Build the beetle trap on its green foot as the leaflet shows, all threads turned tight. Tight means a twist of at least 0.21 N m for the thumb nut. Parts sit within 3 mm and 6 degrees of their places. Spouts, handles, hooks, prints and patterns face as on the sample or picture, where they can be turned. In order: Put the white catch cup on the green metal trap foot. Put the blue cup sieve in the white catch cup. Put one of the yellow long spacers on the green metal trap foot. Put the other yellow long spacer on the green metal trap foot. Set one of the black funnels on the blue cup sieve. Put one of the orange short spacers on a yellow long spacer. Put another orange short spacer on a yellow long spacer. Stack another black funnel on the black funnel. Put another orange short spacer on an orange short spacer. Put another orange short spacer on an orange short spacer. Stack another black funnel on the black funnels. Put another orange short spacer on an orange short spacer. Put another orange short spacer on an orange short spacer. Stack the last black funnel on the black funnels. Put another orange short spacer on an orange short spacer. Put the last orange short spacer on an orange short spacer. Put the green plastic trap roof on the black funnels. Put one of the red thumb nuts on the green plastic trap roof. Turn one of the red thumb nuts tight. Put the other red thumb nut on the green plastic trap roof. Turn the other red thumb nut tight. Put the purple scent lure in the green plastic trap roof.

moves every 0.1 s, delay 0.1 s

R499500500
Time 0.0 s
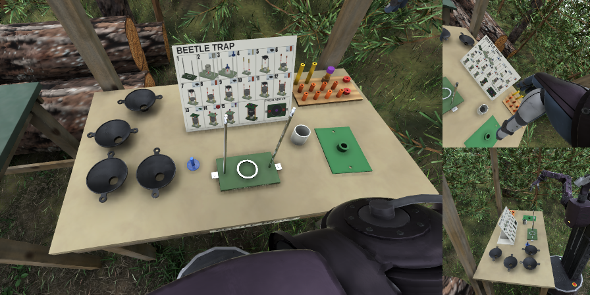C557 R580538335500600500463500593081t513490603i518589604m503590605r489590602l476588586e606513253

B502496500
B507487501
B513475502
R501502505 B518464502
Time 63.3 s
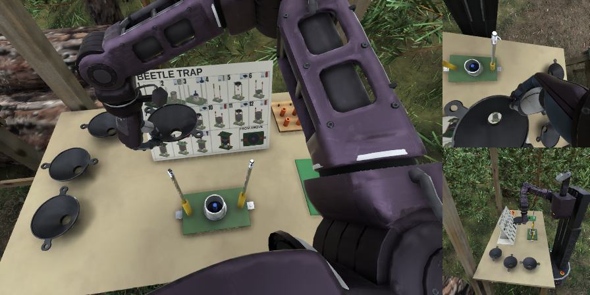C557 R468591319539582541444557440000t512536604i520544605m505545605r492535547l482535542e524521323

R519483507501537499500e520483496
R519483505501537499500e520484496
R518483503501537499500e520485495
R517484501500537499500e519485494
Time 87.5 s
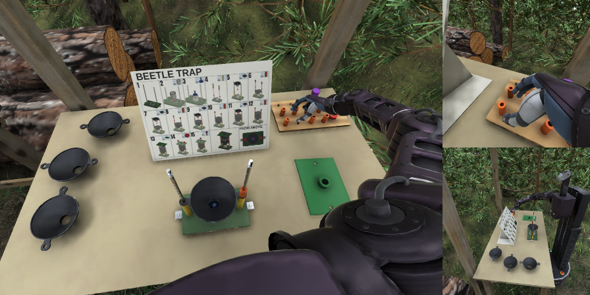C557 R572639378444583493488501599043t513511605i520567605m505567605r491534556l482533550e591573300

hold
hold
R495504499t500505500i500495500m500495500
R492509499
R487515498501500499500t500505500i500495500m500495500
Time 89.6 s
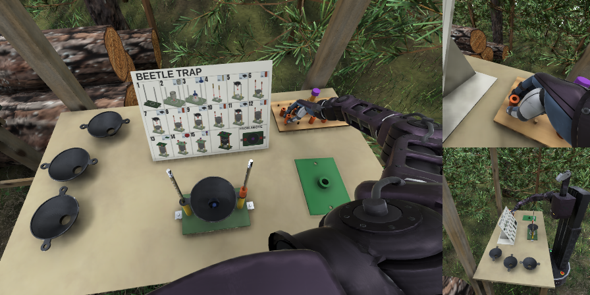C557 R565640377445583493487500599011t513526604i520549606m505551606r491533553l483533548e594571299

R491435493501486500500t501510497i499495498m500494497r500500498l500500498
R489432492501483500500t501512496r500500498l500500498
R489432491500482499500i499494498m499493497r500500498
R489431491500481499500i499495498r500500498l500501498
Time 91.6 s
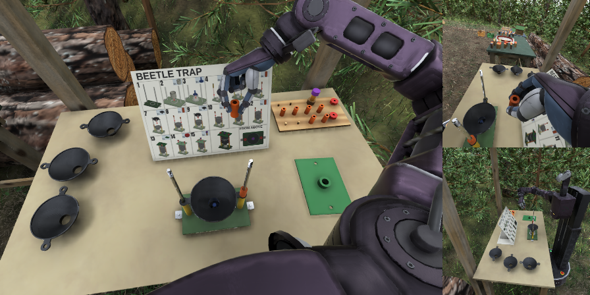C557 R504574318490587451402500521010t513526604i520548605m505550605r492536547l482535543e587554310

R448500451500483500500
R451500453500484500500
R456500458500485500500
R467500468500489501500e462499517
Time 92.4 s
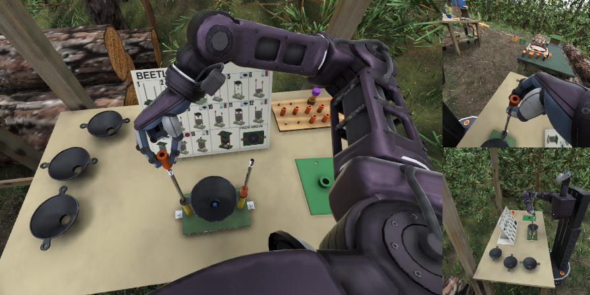C557 R477573292505587451401500488010t513526604i520548605m505550605r492536547l482535543e561555325

hold
hold
hold
hold
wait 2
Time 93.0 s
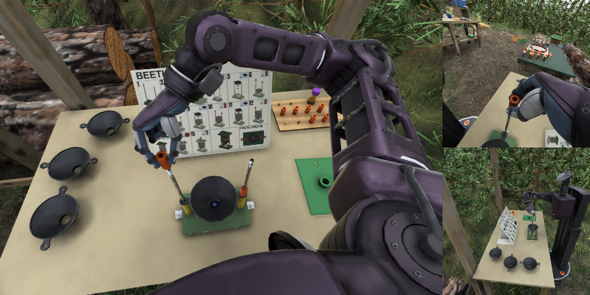C557 R477573292506587451401500488011t512526604i520548605m505550605r492536547l482535543e561555325

R501503498499500501500
R501506498497500502500
R501508498
R500507499499500501500
R499507499
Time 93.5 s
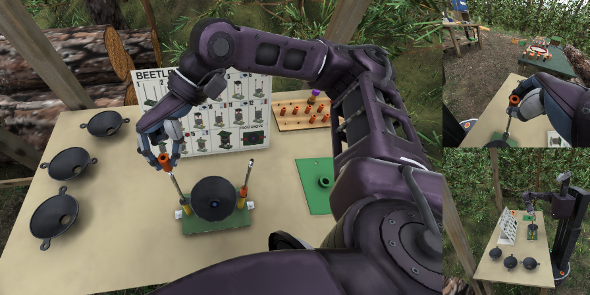C557 R478575292504586449401498488011t512526604i520548605m505550605r492536547l482535543e562558324

R499507499
R499505499
hold
hold
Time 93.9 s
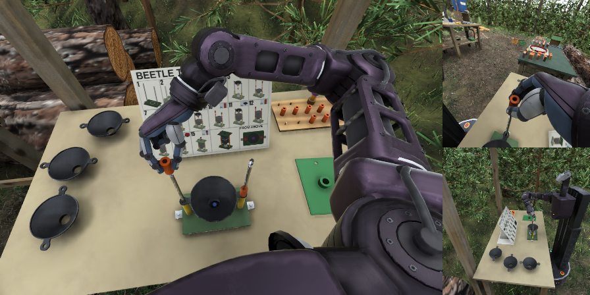C557 R478578292504586449401497488011t512526604i520548605m505550605r492536547l482535543e563559324

hold
R499506499
R500512499
R500515499
R500514499
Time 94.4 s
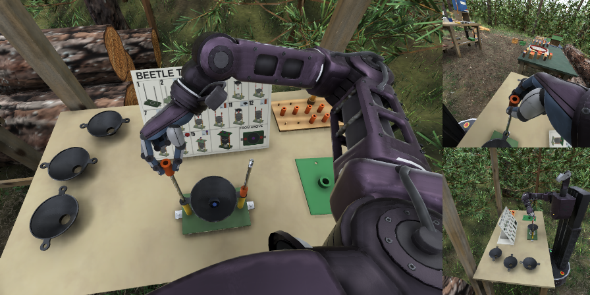C557 R478581292504586449401497488011t512526604i520548605m505550605r492536547l482535543e563561323

R499509499
hold
Rt499510497i499496498
Rt499511497i499495498m500495498
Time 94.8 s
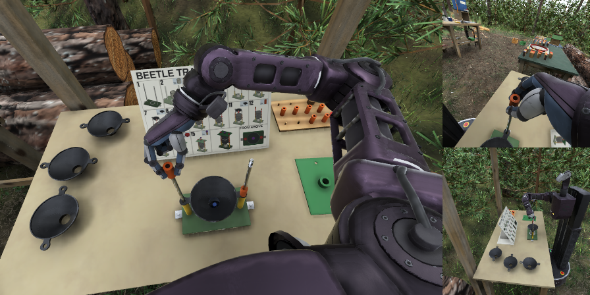C557 R478583292503586449401497488010t513526604i520548605m505550605r492536547l482535543e563562323

Rt499512496
R499499499
R499494498
R499492498t498511497m500494498
R498494499t499507498i499497499m500495498
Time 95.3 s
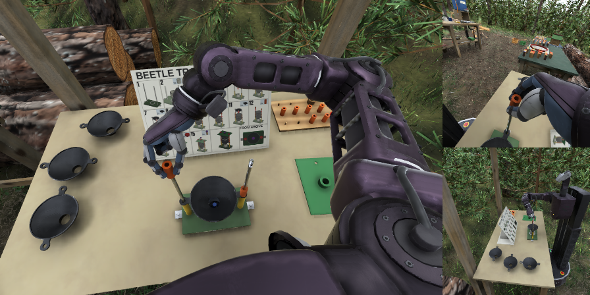C557 R478582292504586449401497488010t512527604i520548605m505551605r492536547l482535543e563561323

R498499499
R498501499
R498503499
R498505499
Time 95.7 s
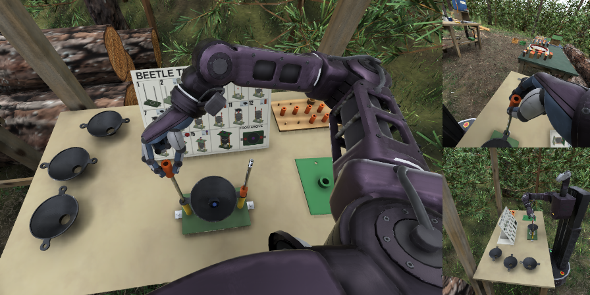C557 R477582292504586449401497488011t512526604i519548605m505550605r492536547l482535543e563562323

R500505499
R502504499
R502503500
R500504499
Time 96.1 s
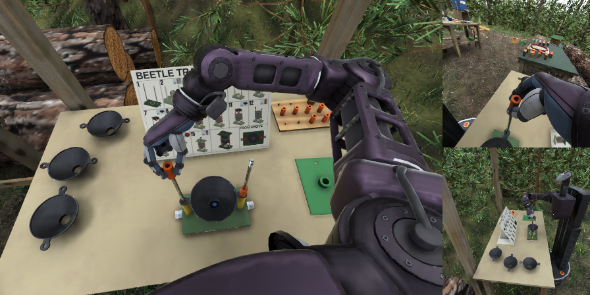C557 R478584292504586449401497488010t512526604i519548605m505551605r492536547l482535543e564563323

R498504499
hold
hold
hold
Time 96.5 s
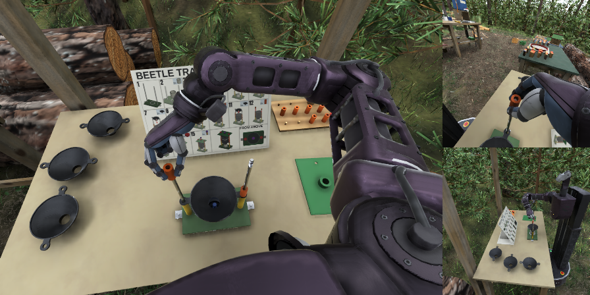C557 R478585292504586449401497488011t512526604i519548605m505551605r492536547l482535543e563563323

R499508499
R499518499t501508498i500497499
R499533499
R499546499e506519492
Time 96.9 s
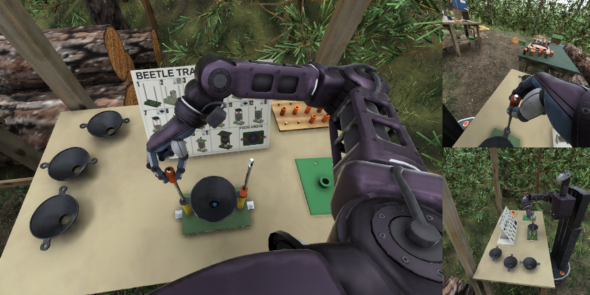C557 R478591292504586449401497488010t512526604i520548605m505551605r492536547l482535543e564567322

R500554499
R500555499
R499551499t501510498i499496499m500494498
R499544499t501511497m500493497
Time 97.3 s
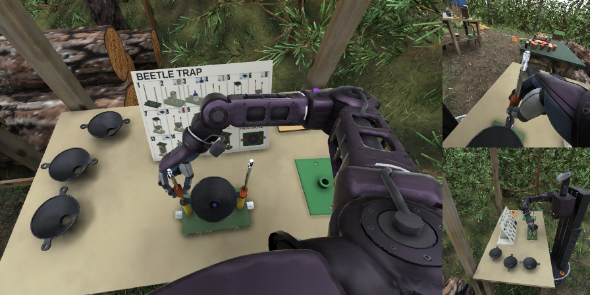C557 R478614292504586449401497488010t512526604i520548605m505550605r492536547l482535543e565577318

R500531499
R500520499t501512496i499495498
R499509499t501510497i499496498
R499503499
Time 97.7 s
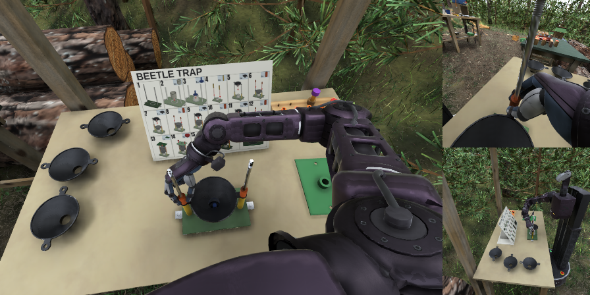C557 R478623292504586449401497488010t512526604i520547605m506550605r492536547l482535543e565582316

Rt501508498i500498499m499495498
hold
hold
Rt500504499i499498500m500497499
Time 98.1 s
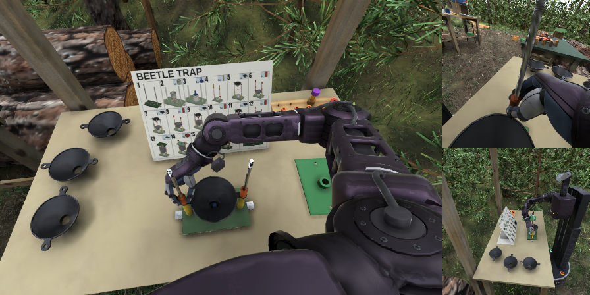C557 R478623292504586449401497488010t513526604i520548605m505550605r492536547l482535543e565582316

Rt499500500i499500500m501500500
Rt500498500i500502500m501502500
Rt500496500i500504500m500504500
Rt500490500i501513500m500511500r500500501l500500501
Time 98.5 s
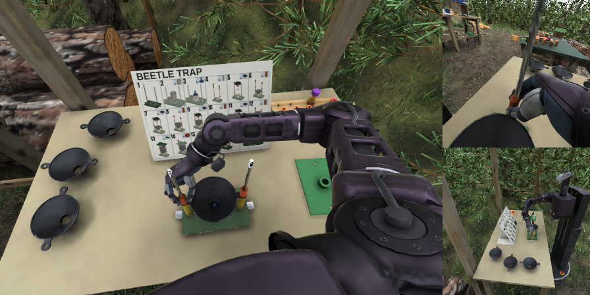C557 R478623292504586449401497488015t513524605i520550605m506552605r492536547l482535543e565581316

Rt500491500i500511500r500497503l501498503
Rt500495500m500507500r500498505l501498505
Rr500499503l500499503
Ri500501500r500500502l500500501
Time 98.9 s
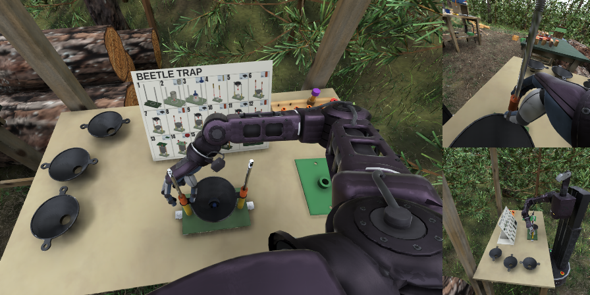C557 R478623292504586449401497488032t513516605i520561605m505562605r492534551l482534547e565581316

Ri500501500r500501503l500500501
hold
Rr500500504
Rr500500502l500500501
Rl500500501
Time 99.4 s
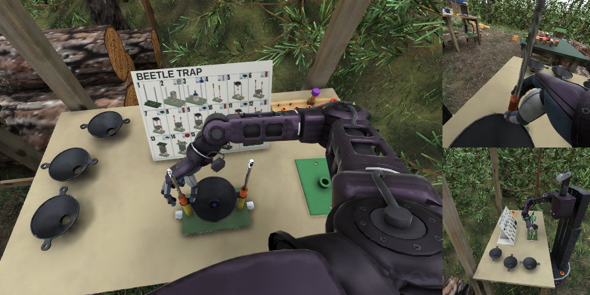C557 R478623292504586449401497488033t513517605i520562605m505562605r492534555l482534548e565582316

R499496501l500500501
R499490505l500499502
R496484513502501498500
R490480522504503495500
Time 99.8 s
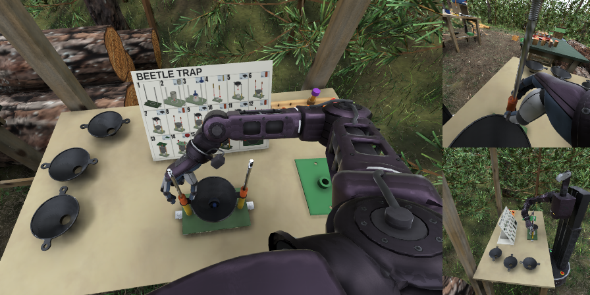C557 R477620294504586450401498489033t513517605i520562605m505562605r492534555l482533550e564580317

R480482532508507488500
R471488540513511481500
R464493546517514476500e442468523
R460495550520515473500e433457520
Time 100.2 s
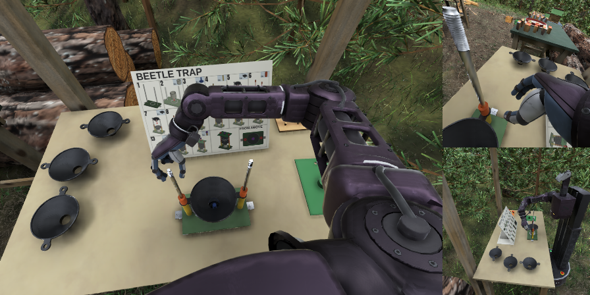C557 R468615309519590461402521503033t513517605i520562605m505562605r492534555l482533550e549571324

R461496549520515474500e427445514
R465497544518513476500e429447504
R473497536515511481500e439457496
R482497524511507488500e458473493
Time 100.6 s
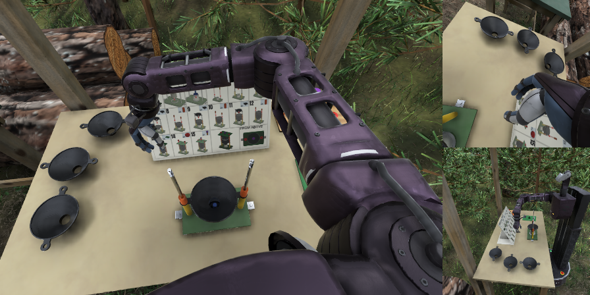C557 R456613328543587477417548528033t513517605i520562605m505562605r492534555l482533550e522551327

R490498514506504493500e476486494
R496500505
hold
R499500499501500500500
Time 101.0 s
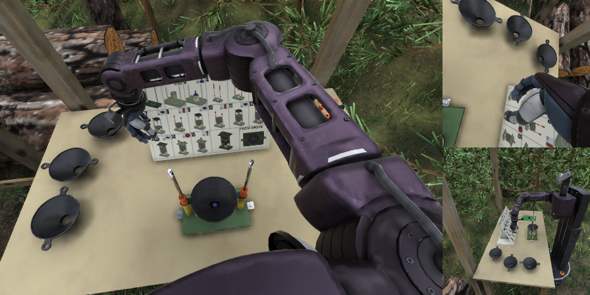C557 R453613332548585479421552533033t513517605i520562605m505562605r492534555l482533550e515548325

hold
hold
R500499498 B500500501
B502503508
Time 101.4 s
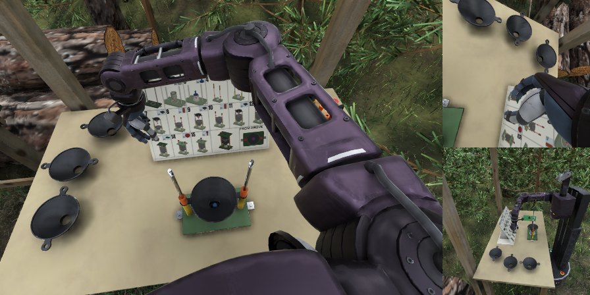C557 R453613332548586480421552534033t513517605i520562605m505562605r492534555l482533550e515548325

B505509520
B508516535
R496501499500500500500 B511523549
B513528560
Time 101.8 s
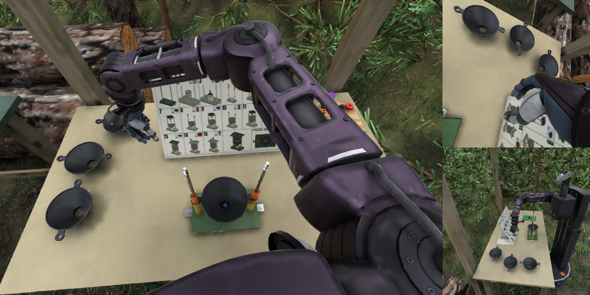C557 R452613332547586480421551534033t513517605i520562605m505562605r492534555l482533550e514548325

B515531567
B515532571
B515533572
B515533572
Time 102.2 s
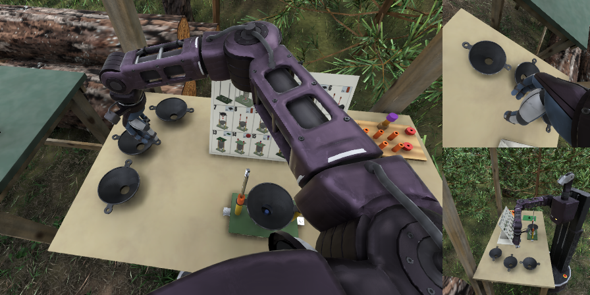C558 R453613332547586480421551534033t513517605i520562605m505562605r492534555l482533550e515548325

B514531567
B513527559
B511522549
B508516536
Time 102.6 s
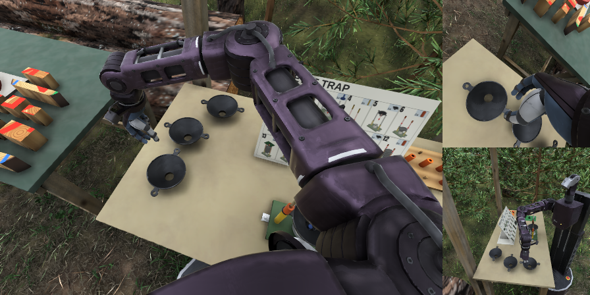C557 R453613332548586480421552534033t513517605i520562605m505562605r492534555l482533550e516548325

B505510522
hold
hold
hold
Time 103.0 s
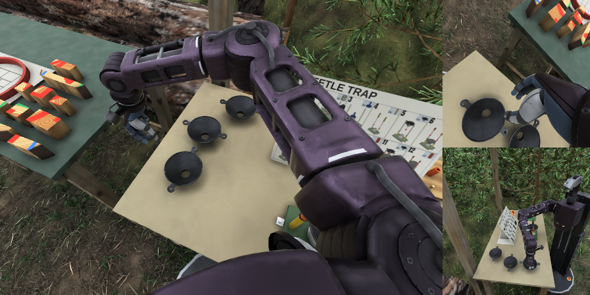C557 R453613332547586480421551534033t513517605i520562605m505562605r492534555l482533550e516548326

hold
hold
hold
hold
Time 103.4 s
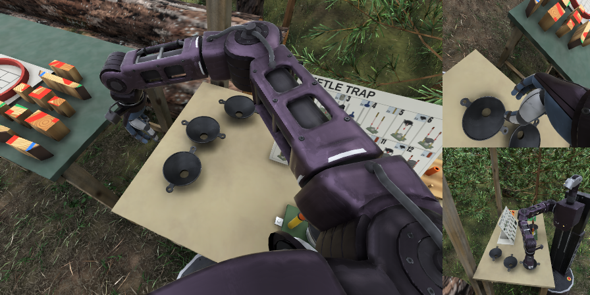C557 R453613332547586480421551534033t513517605i520562605m505562605r492534555l482533550e516548326

hold
R500505499
R500512499
R499524499
R499533500
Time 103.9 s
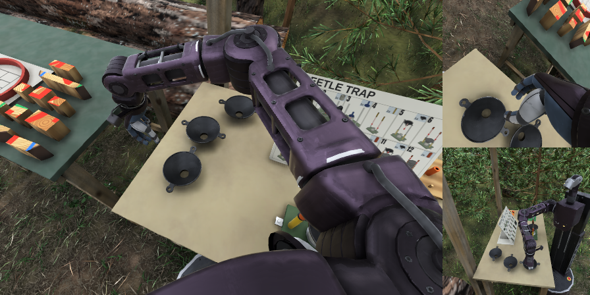C557 R453618332547586480421551534033t513517605i520562605m505562605r492534555l482533550e515551325

R500539500
R500539500
R500530499
R500519499
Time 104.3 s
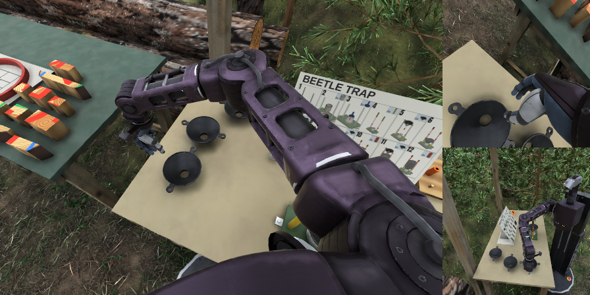C557 R453633332547586480421552533033t513517605i520562605m505562605r492534555l482533550e513561324

R500509499
hold
hold
hold
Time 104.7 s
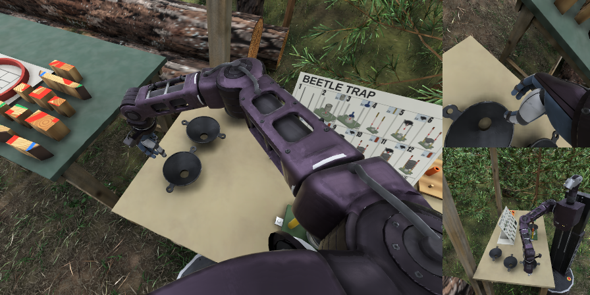C557 R453635332547586480421551534033t513517605i520562605m505562605r492534555l482533550e513562323

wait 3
R500498499
hold
R500499499
hold
hold
R503504498t500505500i500495500m500495500e500499501
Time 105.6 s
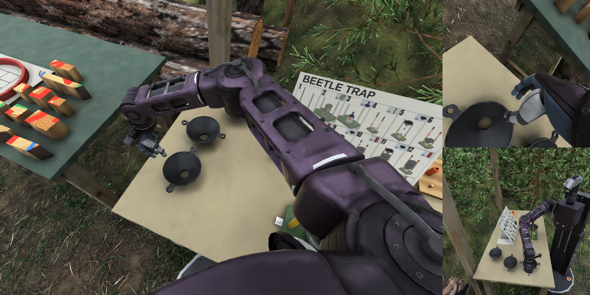C557 R453635332547586480421551534033t513517605i520562605m505562605r492534555l482533550e513562323

R506510496
R509517495t500505500m500495500
R511520494t500505500i500495500m500495500
R511519494t500504500i500495500m500495500
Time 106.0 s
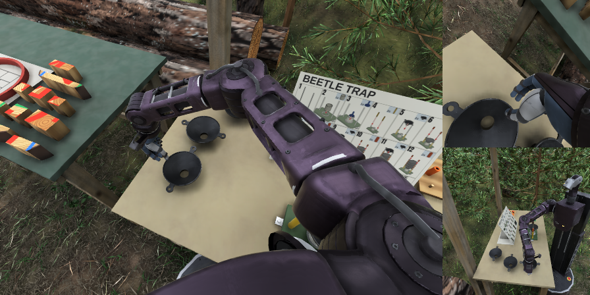C557 R456641331547586480421551534022t513522605i520556605m505556605r492534555l482533550e515564324

R508514495t500504500i500495500m500495500
R505508497t500504500i500495500m500494500
Rt500505500i500495500m500494500
Rt500505500i500495500m500494500
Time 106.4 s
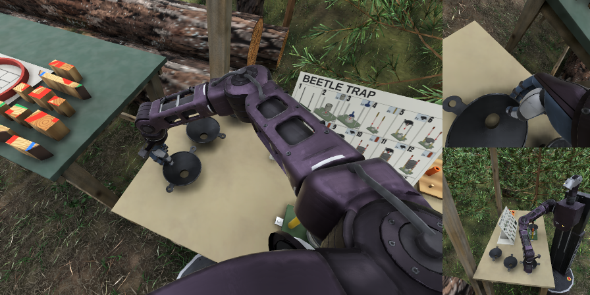C557 R459645330547586480421551534010t513527605i520550605m505549606r492534555l482533550e517566324

Rt500505500i500495500m500494500
Rt500505500i500495500m500494500
Rt500505500i500495500
Rt500503500m500498499
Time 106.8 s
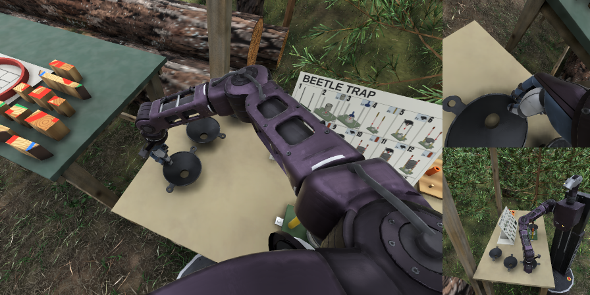C557 R459645330547586480421551534000t513531605i520545606m505544606r492534555l482533550e517566324

R499498499t501517493i498492497m499492495r500500499l501500499
R499492499t504532481i496485492m498484489r500500497l501500498
R500482499t507541469i494480487m498479484
R504465498500504499500t507539472m498479485l501500498
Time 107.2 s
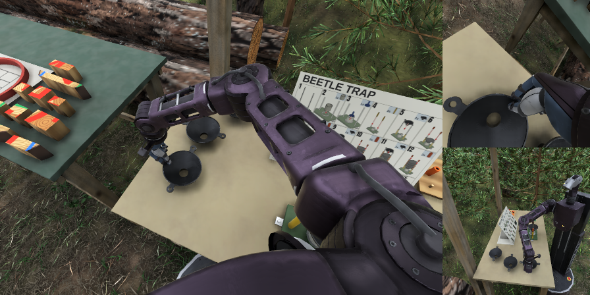C557 R459641330547586480421551534000t513535604i518544605m505542605r492534553l483533548e517564324

R508450495499509499500i496477487m498479486r500500498l500500498e515467509
R513439493498517498500t505537473r500500498e522459509
R519435492497523498500r500500498l500500498
R522433491497527497500
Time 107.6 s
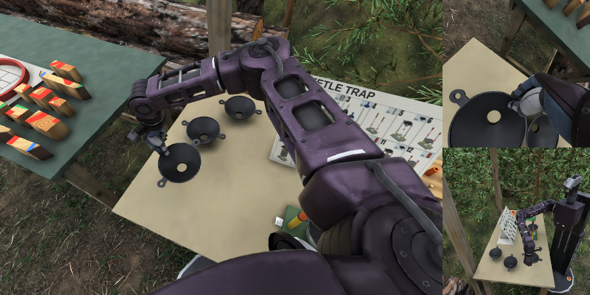C557 R463620328543585469430553548000t514535604i520544605m505542605r492534551l482533546e526551328

R522433491496527497500t505538473r500500498l501501498e520428496
R522432490496528497500e518422490
R522430491496529497500e521427483
R523431489496528497500r499501498l500501499e524439479
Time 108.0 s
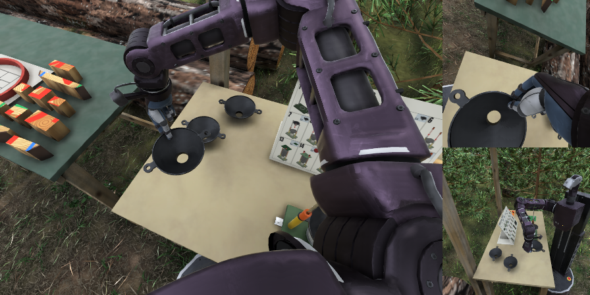C557 R472593324530582451454558568000t514535604i520544605m505542605r492534549l483534544e535524325

R523433490496527497500e524444475
R522437490496526497500e522450473
R519442491496524497500t504538473r500501499l499501499e519456471
R514456493497517498500e512467475
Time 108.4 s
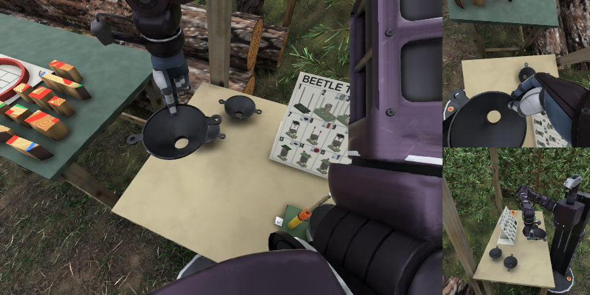C557 R480568320513578439482562576000t514535604i520544605m505542605r491535548l482535543e544503314

R508471495498511498500e508480483
R503485498
hold
R499499500500500500500
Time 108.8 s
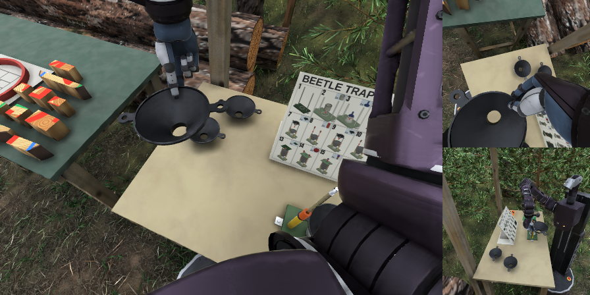C557 R482560319508577437491564577000t514535604i520544605m505542605r492536547l481535543e546498310

R499500499
hold
B498498497
B494493487
B487486472
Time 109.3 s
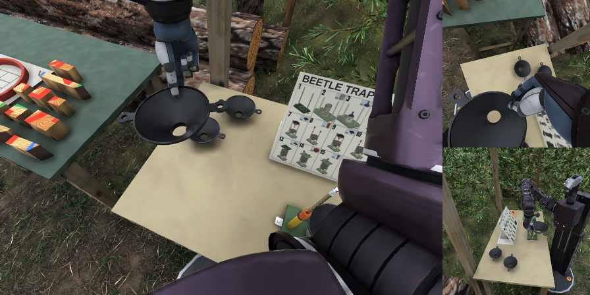C557 R483560319508577437491564577000t514535604i520544605m505542605r492536547l481535543e548498309

B480479457
B474473446
B469469437
Rt503538474m498480486 B466466431
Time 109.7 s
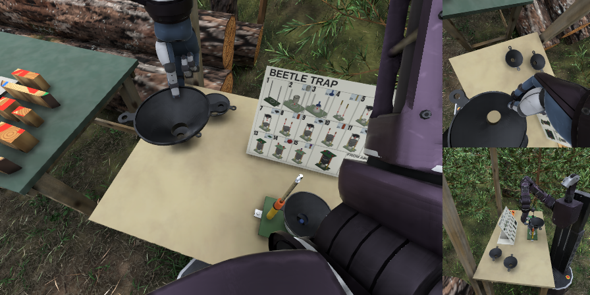C558 R483560319508577437491564577000t514535604i520544605m505542605r492536547l481535543e551498307

B465465428
B465465427
B466467430
B470469437
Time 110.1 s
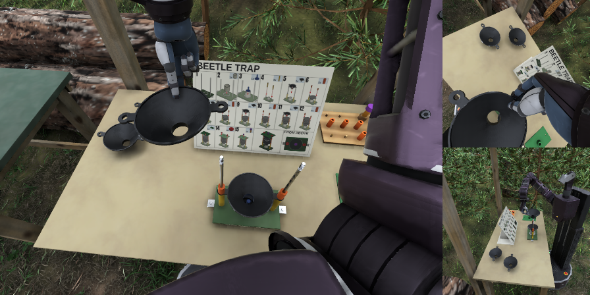C557 R482560319508577437490564577000t514535604i520544605m505542605r492536547l481535543e550498308

B474473446
B480479458
B486486471
B494494486
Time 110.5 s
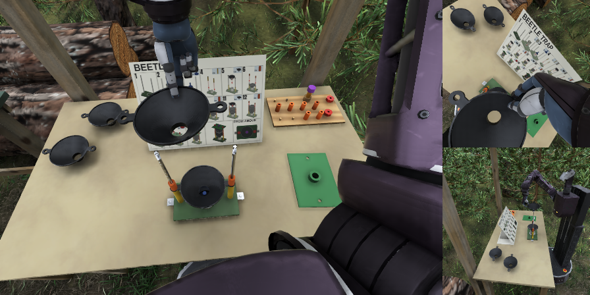C557 R482560319508577437490563577000t514535604i520544605m505542605r492536547l481535543e545498310

hold
hold
hold
hold
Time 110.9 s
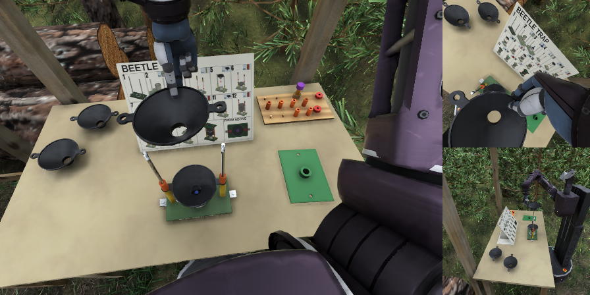C557 R482560319508577437491564577000t514535604i520544605m505542605r492536547l481535543e546498310

hold
hold
hold
hold
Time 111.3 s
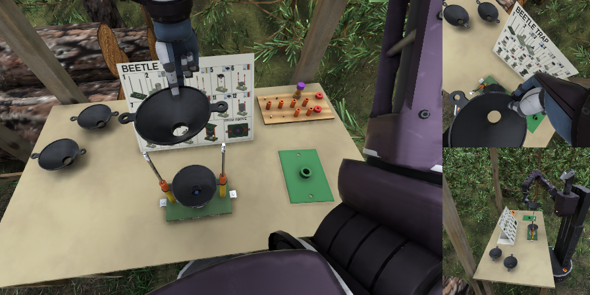C557 R482560319508577437490564577000t514535604i520544605m505542605r492536547l481535543e546498310

hold
hold
R500508498
R499518497t502538474
